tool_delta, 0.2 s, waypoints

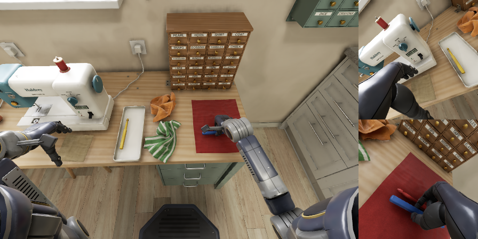R 177 647 380, 0 100 0, -1 0 100, 2, tips 15 35 124, 16 59 125, 6 45 63, -11 43 56, -22 42 51. L -379 473 226, 0 100 0, 17 0 -99, 96, tips 15 12 123, 21 -106 124, 4 -106 125, -13 -107 122, -28 -104 102. Base. Head 0 55. Camera 903, 0 82 57, 100 0 0

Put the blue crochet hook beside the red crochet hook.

R500500505500500501499t501514495i502486495m500500500r500500500l500500500 L500500500 B500500500
